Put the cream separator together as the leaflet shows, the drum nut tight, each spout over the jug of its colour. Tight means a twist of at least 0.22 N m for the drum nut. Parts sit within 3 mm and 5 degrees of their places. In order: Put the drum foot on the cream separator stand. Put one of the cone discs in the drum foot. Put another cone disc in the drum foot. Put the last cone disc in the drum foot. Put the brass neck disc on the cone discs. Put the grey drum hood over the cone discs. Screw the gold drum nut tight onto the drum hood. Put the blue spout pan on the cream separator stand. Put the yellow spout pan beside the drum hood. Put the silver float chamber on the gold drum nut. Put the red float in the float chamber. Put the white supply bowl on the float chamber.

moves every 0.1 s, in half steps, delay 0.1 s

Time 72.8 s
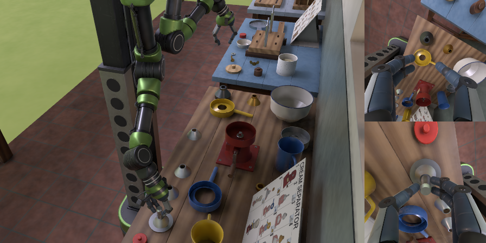C538 R468743429500600500420500560018t500482645i512516647m488516647e462644514 L543675636500600500600500502040t500529646i512472646m488472646e477641568

Rt500499500i500495500m500495500
R498500501498498501500t500499500i500495500m500498500
Rt500505499i500497499m500497499
Rt500514495i500493497m500492497
R500500500500500500500t500521491i500488494m500487494
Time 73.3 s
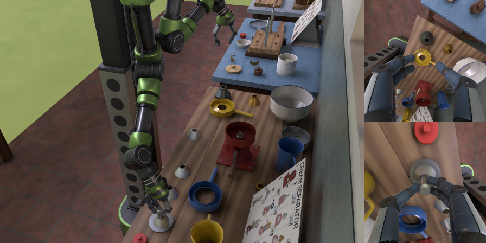C538 R468743429500600499420500559013t500483646i512513647m488513647e462644514 L542675636500600500600500502040t500529646i512472646m488472646e477641568

Rt500519491m500487494
Rt500518492i500487494m500486494
Ri500486494m500485494
Rt500518492
hold
Rt500519492
Ri500485494m500484494
Rt500520491m500484493
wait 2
R498474501
R504454500500498500500
R535438495504488505500
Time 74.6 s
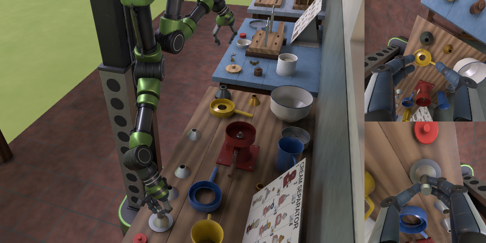C538 R468742429500600500420500560011t500485645i512512646m488513646e462643515 L543675636500600500600500502040t500529646i512472646m488472646e477641568

R571434493508478510500
R604438496510468515500
R626442503509462518500
R634444517509458518500
R638444530508456519500
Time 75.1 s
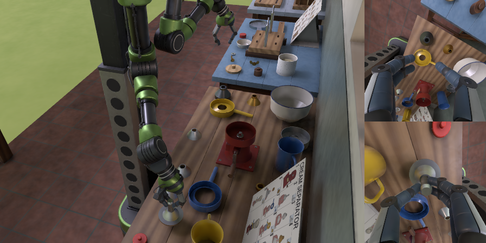C538 R484730429490599504411490544011t500485645i512512646m488513646e452644512 L542675636500600500600500502040t500529646i512472646m488472646e477641568

R634442547507456517500
R626442561506458515500i500484493m500483493
R617442575505458511500
R609442587504458509500
R600442597503458507500
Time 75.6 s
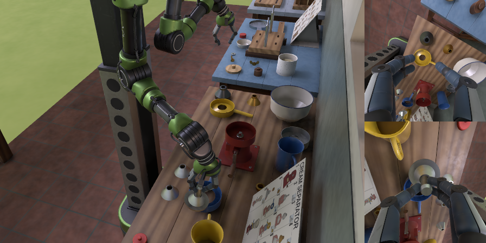C538 R509719439478597503404478516011t500485645i512512646m488513647e447645502 L543675636500600500600500502040t500529646i512472646m488472646e477641568

R593442607502458504500
R584444615503456501500
R575446621502456499500
R568448625502456495500
R564452630503456492500
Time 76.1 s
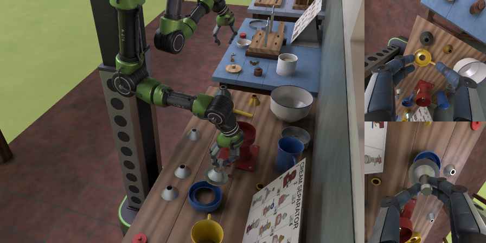C538 R527708461476597496404475487011t500485645i512512646m488513647e445646496 L543675636500600500600500502040t500529646i512472646m488472646e477641568

R558456632504456490500
R555460635506458489500
R551464637509458485500
R550468637510460483500
R550476639512460482500
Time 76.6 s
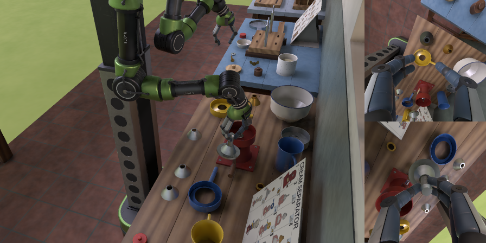C538 R539700487485598492411483459011t500485645i512512646m488513647e446646490 L543675636500600500600500502040t500529646i512472646m488472646e477641568

R551484637514462481500
R553496630514468481500
R549506616515474483500
R538520582510482487500
R522530549508490493500
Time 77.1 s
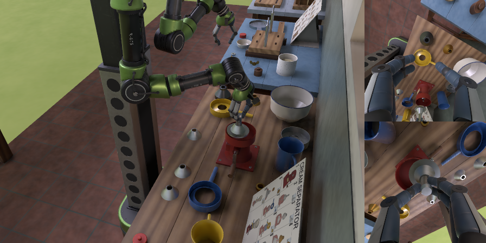C538 R549699513498600497421497439011t500485645i512512646m488513647e452647489 L543675636500600500600500502040t500529646i512472646m488472646e477641568

R511530521
R503522507
Rt500519492m500482492
R497504499
hold
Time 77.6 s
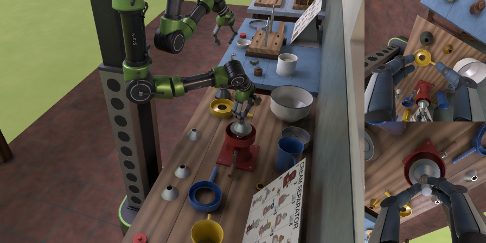C538 R552704517500600500423500436011t500485645i512512646m488513647e454647489 L543675636500600500600500502040t500529646i512472646m488472646e477641568

hold
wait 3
R498500501
R499504503498500501500
R500508504497498503500
R502510504495498504500
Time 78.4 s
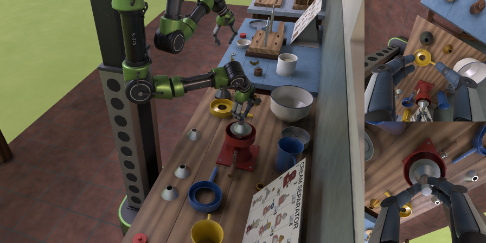C538 R552705517499600500423499436011t500485645i512512646m488513647e454647489 L543675636500600500600500502040t500529646i512472646m488472646e477641568

R502510504496500506500
R502512504497500503500
R501512502
R498512501
R497512499
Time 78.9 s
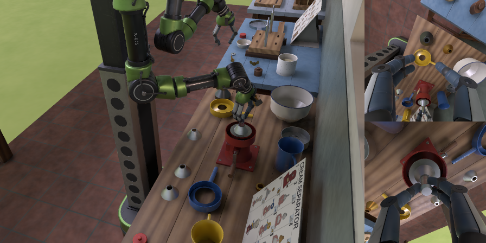C538 R552708518497600497423496436011t500485645i512512646m488513647e456647489 L543675636500600500600500502040t500529646i512472646m488472646e477641568

R498512501
R498512501
R498512501
R498512501
hold
